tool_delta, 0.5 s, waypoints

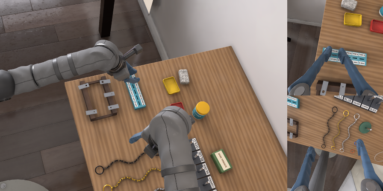R 183 975 269, 0 100 0, 72 0 -69, 124. L 152 1154 626, 50 85 19, 32 3 -95, 20. Camera 1211, 15 89 42, 99 -16 0

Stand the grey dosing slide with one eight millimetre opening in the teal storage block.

R500500500 L505501461501508555504
